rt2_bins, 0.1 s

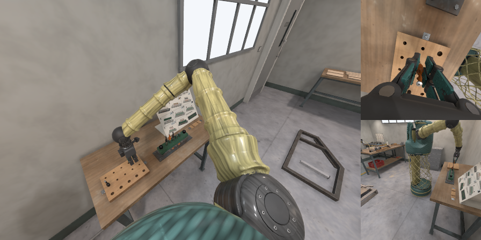R 625 -108 928, 0 1 -100, -100 -2 0, 16. Base. Camera 114 -56 1608, 57 -51 -64, -66 -75 0

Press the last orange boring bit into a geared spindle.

0 127 112 138 128 128 128 255 128 128 128
